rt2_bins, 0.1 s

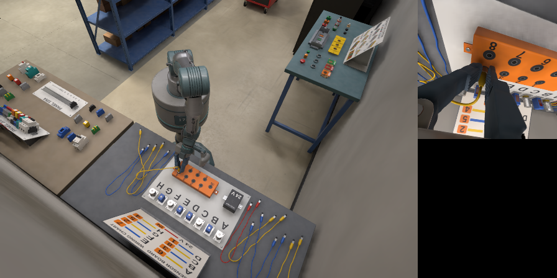R 438 -90 56, 37 -33 -87, 71 70 4, 12. Base. Camera 1019 -147 1254, -52 18 -84, 25 97 5

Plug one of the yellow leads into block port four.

0 128 128 126 128 128 128 255 128 128 128
